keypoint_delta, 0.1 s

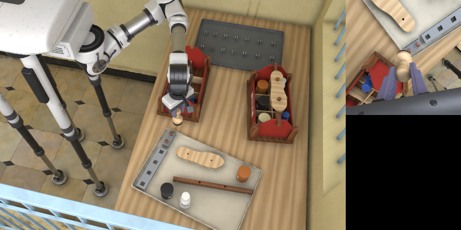R 17 1066 670, 0 100 0, -76 0 -65, 24. Base. Camera 1279, 0 85 52, 100 0 0

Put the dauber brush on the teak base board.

R517470555481501485519501516 B500500500
